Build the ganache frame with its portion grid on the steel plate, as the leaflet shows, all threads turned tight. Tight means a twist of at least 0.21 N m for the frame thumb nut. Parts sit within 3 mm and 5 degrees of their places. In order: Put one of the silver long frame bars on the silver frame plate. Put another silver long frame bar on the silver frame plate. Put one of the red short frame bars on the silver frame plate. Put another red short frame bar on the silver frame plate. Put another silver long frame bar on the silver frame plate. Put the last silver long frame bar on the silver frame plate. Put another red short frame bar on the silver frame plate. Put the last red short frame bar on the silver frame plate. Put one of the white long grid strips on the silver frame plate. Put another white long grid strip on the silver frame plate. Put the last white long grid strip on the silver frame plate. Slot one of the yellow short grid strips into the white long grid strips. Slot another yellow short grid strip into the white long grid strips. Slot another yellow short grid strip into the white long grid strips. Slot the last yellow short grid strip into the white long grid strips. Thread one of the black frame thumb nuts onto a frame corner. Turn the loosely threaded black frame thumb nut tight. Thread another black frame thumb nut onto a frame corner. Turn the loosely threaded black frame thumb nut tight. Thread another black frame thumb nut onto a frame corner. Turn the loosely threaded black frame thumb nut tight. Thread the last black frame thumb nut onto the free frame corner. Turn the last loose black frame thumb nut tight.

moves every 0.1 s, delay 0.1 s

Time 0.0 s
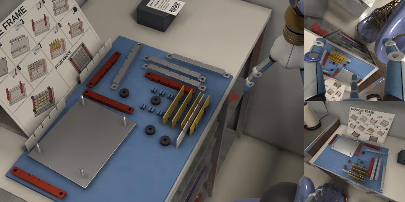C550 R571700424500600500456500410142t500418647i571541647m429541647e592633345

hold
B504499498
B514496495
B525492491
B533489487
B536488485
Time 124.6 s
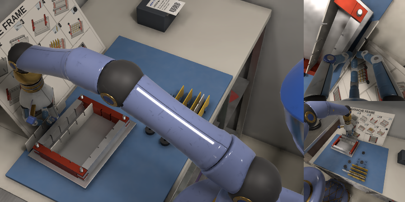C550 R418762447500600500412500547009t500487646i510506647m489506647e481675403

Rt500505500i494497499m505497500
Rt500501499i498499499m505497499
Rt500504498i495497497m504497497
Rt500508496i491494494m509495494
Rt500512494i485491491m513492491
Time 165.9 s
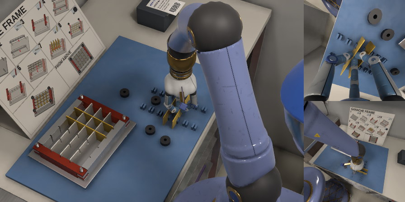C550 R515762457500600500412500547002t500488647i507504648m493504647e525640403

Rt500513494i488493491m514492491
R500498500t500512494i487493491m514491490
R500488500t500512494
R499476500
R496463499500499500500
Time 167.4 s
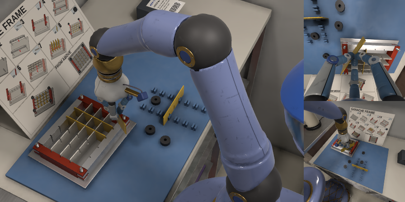C550 R464744437501600500423501437000t500491647i506504646m495504646e516638392

R449503479499471501500e475512502
R463506485500482501500
R477509490500490501500
R490506496500496501500
R497502499
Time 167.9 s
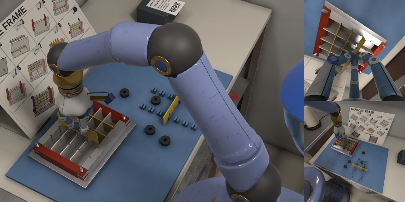C550 R447747430500600500447500416000t500491647i506504646m495504646e507643393

R500500500500500501500
hold
hold
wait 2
R500501500501500500500
R500503499503499499500
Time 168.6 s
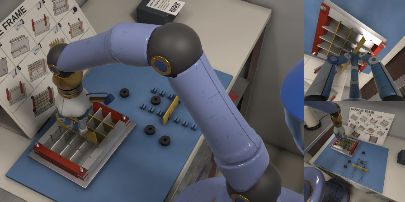C550 R447747430500600500447500415000t500491647i506504646m495504646e507643393

R500504499504499498500
R500505499
R500505500
R500505500
R500505500
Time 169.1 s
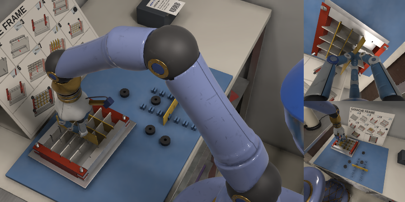C550 R447749429501600504447504415000t500491647i506504646m495504646e505644393

R500505499
R500505500
R500505500
R500505500
R501505500
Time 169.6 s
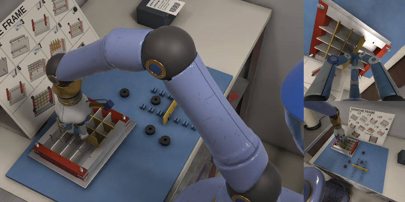C550 R447752429501600504447504415000t500491647i506504646m495504646e504645393

R501505500
R500505500
R500505500
R500505500
R500505500
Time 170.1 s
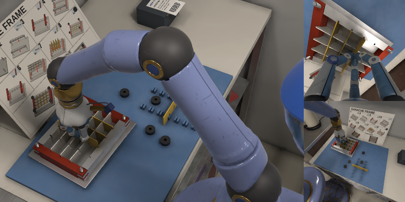C550 R447755429501600504447504415000t500491647i506504646m495504646e503645394

R500505500
R500504500
hold
hold
hold
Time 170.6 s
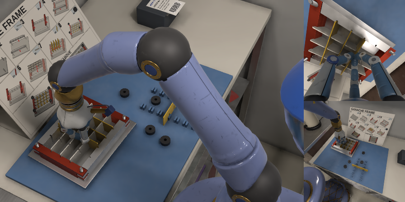C550 R447757429501600504447504415000t500491647i506504646m495504646e502646394

Rt500506497i494496496m507496496
R500499500t500501500i499500500m501500500
R500498500t500499500i501500500m499500500
R500498500t500498500i501500500m499500500
R500497500t500498499i502501499m498500499
R500496500t500498499i502501499m498501499
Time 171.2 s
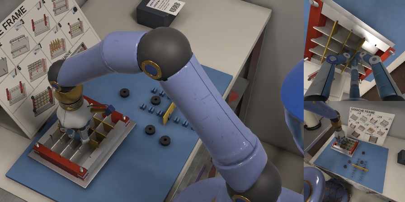C550 R447756429501600504447504415004t500488647i508505646m493505647e503646394

R500493500t500493500i506503500m493504500
R500490500t500495500m493504500
R500488500t500497500i505502501m494503500
R502487501m497501500
R510492505500504500500
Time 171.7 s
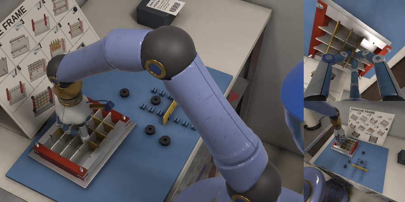C550 R447752429501600504447504415017t500483647i514508646m486509646e504645393

R520497510500510500500
R533499517499519501500
R544500523499527501500
R551499526500536501500
R552499527500541501500t500499500i502501500m499501500
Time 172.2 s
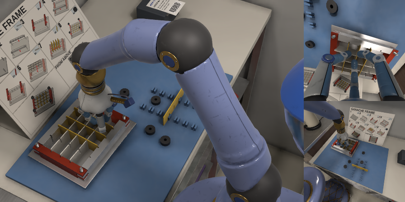C550 R466750439500600503418502443018t500483647i514508647m485509646e514639393

R551500526499543501500
R551500526499544500500
R552500526500543500500m499500500
R553500527500542500500
R551501526499537500500
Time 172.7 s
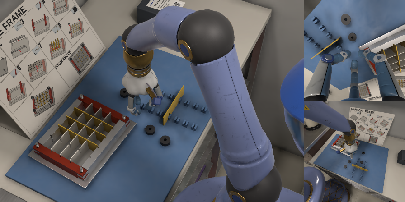C550 R490751451500600502401500510020t500482647i516509647m484509646e520637395

R546503524499530500500
R533508517500518500500
R519512510500509499500
R507508504
R502503501
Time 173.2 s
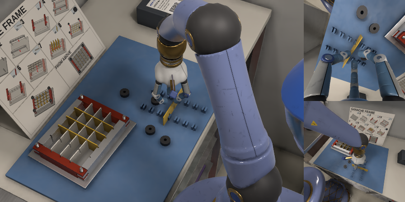C550 R508754460500600500412500548021t500482647i516509647m484509646e524639401

hold
hold
R500507500
R500513500
R500516500501500500500
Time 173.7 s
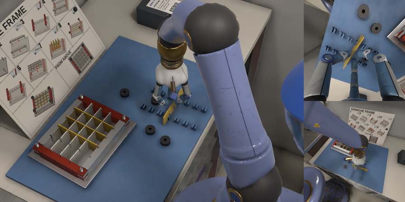C550 R509757460500600500412500547021t500482647i516509647m484509646e523640402

R500515499
R500511499
R500506500t500503500i497499500m502499500
Rt500505500i496498500m504498500
Rt500505500i496498500
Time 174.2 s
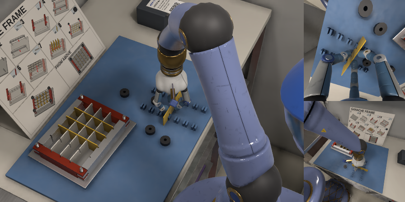C550 R509762460500600501412500547017t500484647i514508647m485508647e521641405

Rt500505500i495497500m504498500
Rt500505500i495497500m504498500
Rt500505500i495497500m504498500
Rt500505500i495497500m504497500
Rt500500499i500499500m505497500
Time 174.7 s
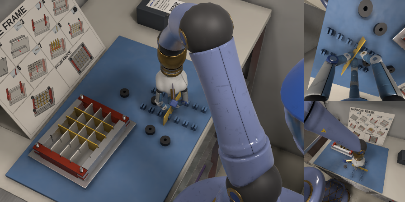C550 R509762460500600501412500547005t500490647i509506648m490506647e521641405

Rt500499499
Rt500503499i497498499m502498499
Rt500508498i491495496m506496496
R500500500t500512495i487492492m510493492
R500499500t500513493i485490490m514491490
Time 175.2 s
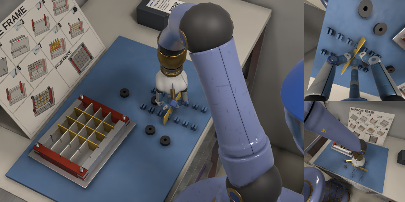C550 R509762460500600501412500547001t500491647i506505647m494505647e521641405

R500490500m513492491
R499479500
R493468496i487491491
R484461491500499500500
R469468482499496500500
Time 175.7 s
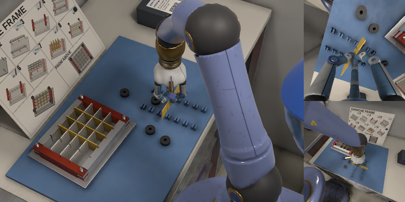C550 R505750458500600502412499547000t500492647i506505646m494505646e524637397

R457480475499491500500
R449491471499479500500
R449496470499468500500
R451499471499461500500
R453500472500459500500
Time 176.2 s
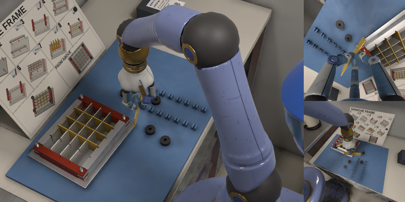C550 R480744444500600500400500505000t500492647i506505646m494505646e520635390

R454500473500458501500
R455500474499458501500e484506497
R454500473499458501500
R453500472499460500500
R454500473500465501500
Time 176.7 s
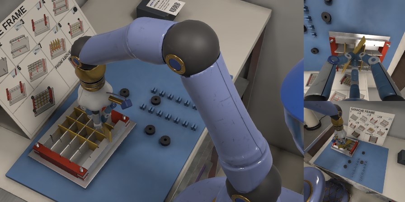C550 R458744431500600500420500440000t500492647i505505646m494505646e514638389

R459501476500473501500
R472505483500483501500
R485509491500492501500
R494507496
hold
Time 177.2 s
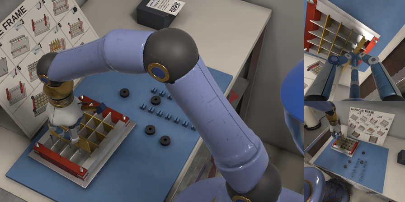C550 R442747422500600500446500416000t500492647i505505646m494505646e505643390

hold
hold
hold
R500500500
R500502500503499500500
R500505499506499501500
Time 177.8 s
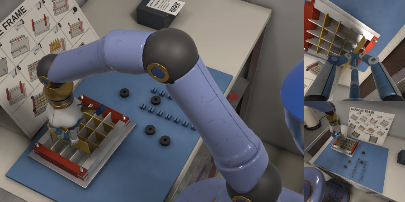C550 R442747422499600502447501416000t500492647i505505646m494505646e505643389

R500505499505499501500
R501505499
R500505501
R500505500
R500505500
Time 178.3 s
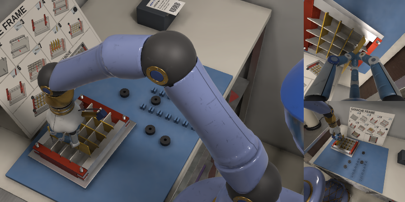C550 R442750422498600506447504415000t500492647i505505646m494505646e504643388

R501505500
R500505500
R500505500
R500505500
R501505500
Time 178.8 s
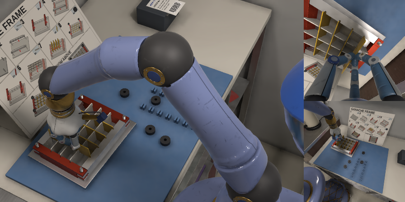C550 R442753422499600506447504415000t500492647i505505646m494505646e503644389

R500505500
R500505500
R500505500
R501505500
R500505500
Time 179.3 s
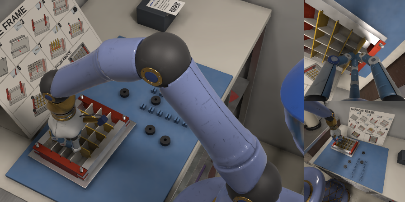C550 R442756422498600506447504415000t500492647i505505646m494505646e502645389

R500505500
hold
hold
hold
R500499500t500508496i491494495m508494495
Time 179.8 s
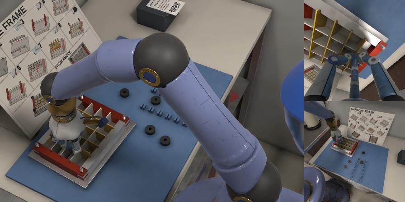C550 R442757422498600506447504415000t500492647i505505646m494505646e501645390

Rt500502499i498499499m502499499
R500498500t500499500i501500500m499500500
R500498500t500499500i501501500m499501500
R500497500t500498499i502501499m499501499
R500495500t500498499i502501499m498501499
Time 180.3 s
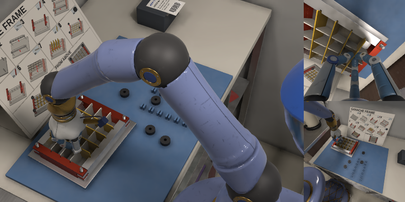C550 R442756422498600506447504415004t500489647i507506647m492506646e501645390

R500493500t500494500i506503500m494503500
R500491500t500494500i506502500
R500488500t500496500i506502501m495502501
R502487501
R510492502m498500500
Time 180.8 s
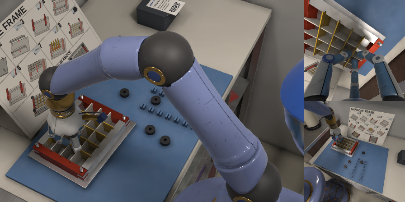C550 R442751422498600506447504415017t500483647i514509647m487509646e504643389

R520497504i501500500
R532499507499499500500
R543499509
R552499511498499499500
R557500511498498499500t500497500i502501500m497501500
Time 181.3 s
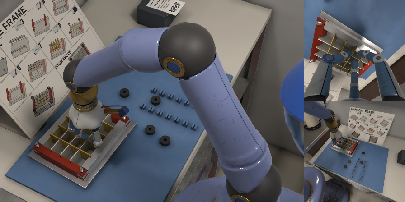C550 R458750425498600505448503415018t500483647i515509647m485509646e512638388

R558500512498498499500t500491500i507504500m493504500
R559500512498498499500t500489500i509505500m491505500
R558500512498498499500t500492500
R557501512498499498500
R552506511498499498500
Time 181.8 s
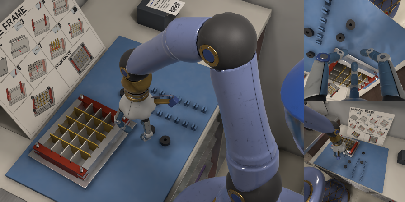C550 R489751431498600502451501413038t500472647i523513647m477513646e528632387

R542513508
R526517505499499499500
R511518502
R502512501
hold
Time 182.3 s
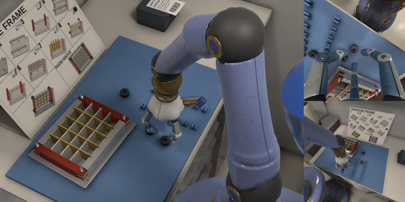C550 R504759434499600500452499412039t500472647i524514647m476514646e531633391

hold
hold
R500506500
R500513500501501499500
R500518500
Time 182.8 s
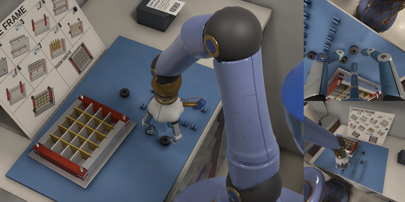C550 R504761434500600500452500412039t500472647i524514647m476514646e530634393

R500519500
R500516500
R500512500
R500507500
R500503500t500503500i497498500m502499500
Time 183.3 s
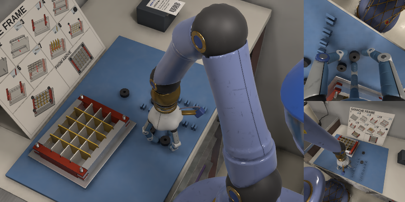C550 R504769434501600501452501413039t500472647i524514647m476514646e526637398

Rt500505500i495497500m507496500
Rt500505500m508495500
Rt500505500i495497500m504498500
Rt500505500i495497500m504498500
Rt500501499i498499499m502499499
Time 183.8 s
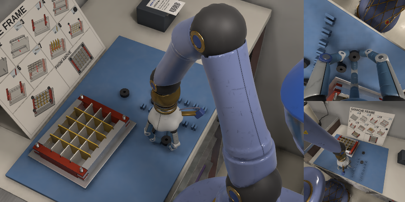C550 R504769434500600501452501413026t500478647i519511647m482510647e526637398

Rt500505497i493496496m508496496
Rt500509495i488493493m512493493
R500498500t500509496m511494494
R500489500t500506498i491495496m508495497
R498476501500499500500m508496497
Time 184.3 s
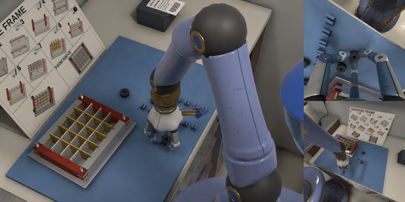C550 R504768434501600501452501413023t500479646i518510646m484509645e526637398

R490464505500494500500
R479458510499486500500m509496496
R465468516499473500500t500508497i490494495m510495495
R455483521499461500500t500509496i488493494m512494494
R452495522499457500500e478514522
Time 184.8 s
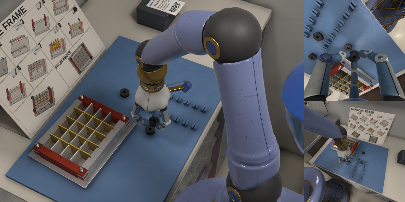C550 R493751439500600501479501402023t500479646i517510646m484509646e530633391

R456501520499461501500t500509496i488492494
R466506515500472501500
R478510510500485501500
R489507505500494501500
Rt500507497i489494495m510495495
